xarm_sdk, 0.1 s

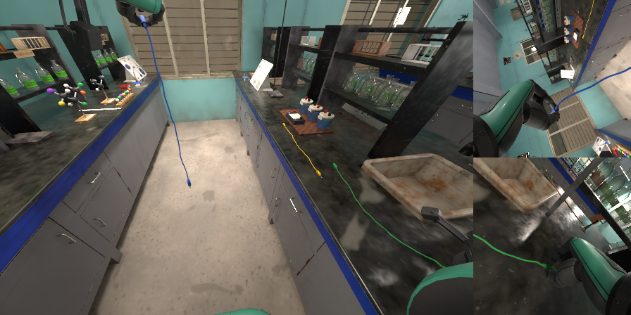R 140 -576 82, -6 -8 -100, 9 -99 7, 1, tips 16 35 124, 17 57 125, 7 45 63, -11 43 56, -22 42 51. L 586 128 572, 88 32 -34, -34 94 0, 1, tips 15 -35 124, 16 -58 125, 7 -45 64, -10 -42 57, -22 -42 52. Base. Head -8 38. Camera 96 -12 559, 77 -11 -63, -14 -99 0
right.set_servo_cartesian([140.3, -576.4, 82.3, 176.0, 3.8, 4.7])
right.set_gripper_position(6)
right.move_thumb(16.0, 35.2, 124.3)
right.move_index(17.3, 56.6, 125.4)
right.move_middle(6.6, 45.0, 62.6)
right.move_ring(-10.5, 43.2, 55.7)
right.move_little(-22.2, 41.8, 50.9)
left.set_servo_cartesian([585.7, 128.0, 572.0, -179.9, 69.9, -160.2])
left.set_gripper_position(12)
left.move_thumb(15.3, -34.9, 124.0)
left.move_index(15.9, -57.6, 125.4)
left.move_middle(6.8, -45.1, 63.9)
left.move_ring(-10.0, -42.2, 57.3)
left.move_little(-21.8, -41.6, 51.8)
base.move(0.0, 0.0, 0.0)
head.move(-8.0, 37.9)

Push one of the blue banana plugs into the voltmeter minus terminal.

right.set_servo_cartesian([120.5, -575.6, 53.8, 177.9, 4.4, 3.4])
right.set_gripper_position(4)
right.move_thumb(17.7, 50.1, 119.3)
right.move_index(19.0, 41.1, 119.3)
right.move_middle(6.5, 45.1, 63.0)
right.move_ring(-10.3, 42.8, 55.7)
right.move_little(-21.5, 41.0, 51.6)
left.set_servo_cartesian([586.0, 127.9, 571.7, -180.0, 69.9, -160.2])
left.set_gripper_position(0)
left.move_thumb(16.1, -42.2, 122.0)
left.move_index(17.0, -50.8, 123.2)
left.move_middle(6.6, -45.1, 63.3)
left.move_ring(-10.0, -42.2, 57.2)
left.move_little(-21.3, -41.3, 51.3)
